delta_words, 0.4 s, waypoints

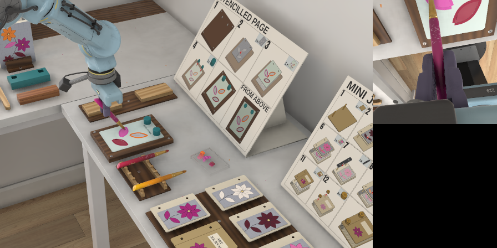R -194 839 1243, 0 100 0, 48 0 -88, 10. Camera 935, 1 58 82, 100 -2 0

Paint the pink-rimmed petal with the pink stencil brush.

R right 1 up 12 away 3 tipaway 0 close 10
